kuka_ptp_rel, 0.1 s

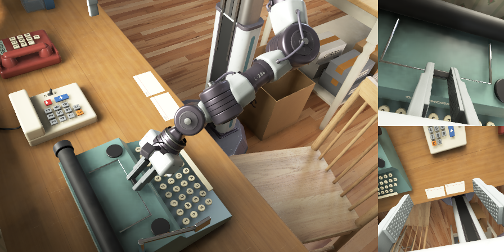R joints 129 -18 -140 77 -32 48 -166, 529 92 1167, 0 0 -100, 0 -100 0, 104. L joints 18 51 -23 74 -29 -19 60, 609 480 891, 71 -1 -71, -1 -100 0, 23. Torso joints 863. Camera 755 869 1598, -40 -52 -76, -84 54 7

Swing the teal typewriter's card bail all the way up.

R: PTP_REL {A1 0.11, A2 0.13, A3 0.10, A4 0.30, A5 0.00, A6 -0.17, A7 0.06}
L: PTP_REL {A1 0.38, A2 0.41, A3 0.27, A4 0.81, A5 -0.90, A6 -0.59, A7 0.72}
L: GRIP(0.2)
